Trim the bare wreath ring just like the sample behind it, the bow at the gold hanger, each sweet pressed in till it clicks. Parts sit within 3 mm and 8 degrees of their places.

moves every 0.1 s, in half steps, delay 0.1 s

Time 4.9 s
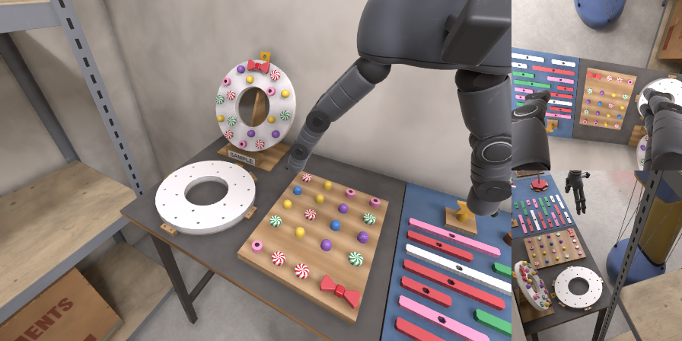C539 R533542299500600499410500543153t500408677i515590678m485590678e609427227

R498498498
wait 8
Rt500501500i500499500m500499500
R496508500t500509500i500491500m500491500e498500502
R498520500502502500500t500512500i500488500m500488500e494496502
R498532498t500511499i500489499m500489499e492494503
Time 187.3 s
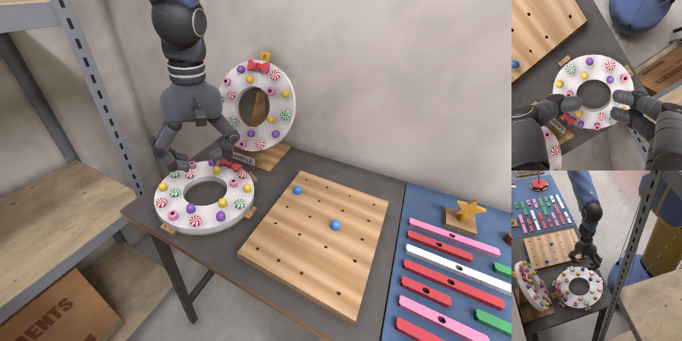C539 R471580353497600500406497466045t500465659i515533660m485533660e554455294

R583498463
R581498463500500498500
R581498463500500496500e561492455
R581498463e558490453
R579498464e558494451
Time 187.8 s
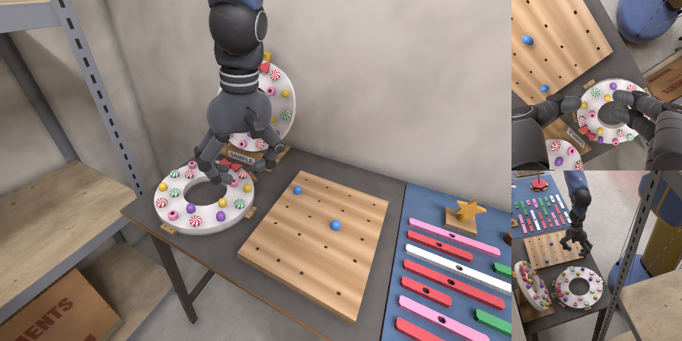C539 R494580343498600500406498466045t500465659i515533660m485533660e573452282

R574498466
R564498471500500498500
R547498480
R529498486
R511498493
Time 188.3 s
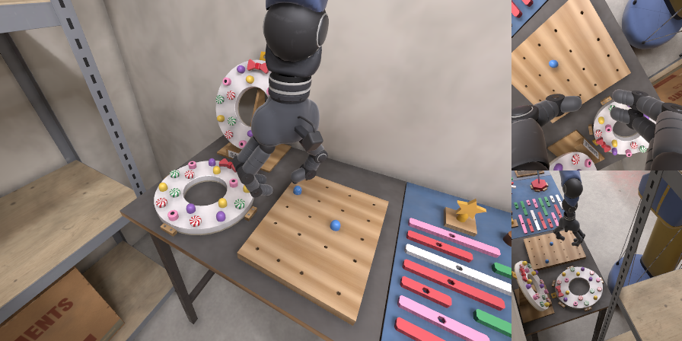C539 R511580336499600500406499466045t500465659i515533660m485533660e586451270

R502496498500500498500
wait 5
R496498498
hold
R496498500
hold
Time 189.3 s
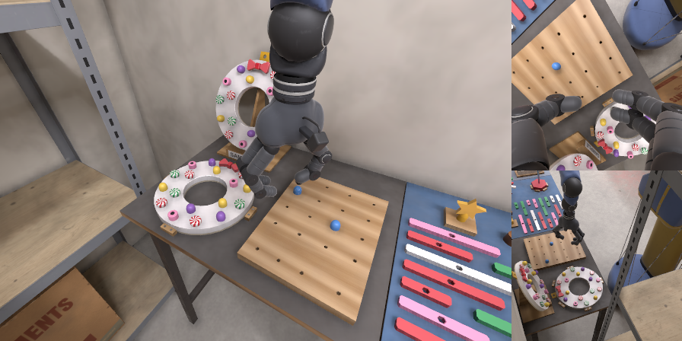C539 R512580335499600500406500466045t500465659i515533660m485533660e587451269

hold
hold
hold
hold
hold
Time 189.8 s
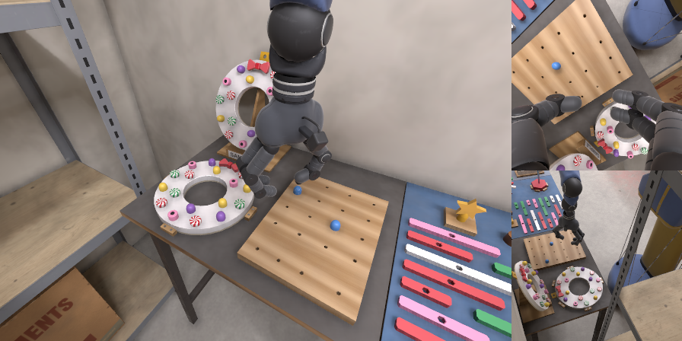C539 R512580335499600500406500466045t500465659i515533660m485533660e587451269

hold
hold
hold
hold
hold
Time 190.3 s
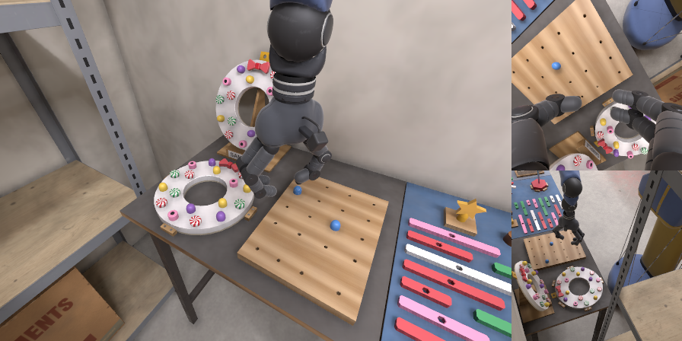C539 R512580335499600500406500466045t500465659i515533660m485533660e587451269

done
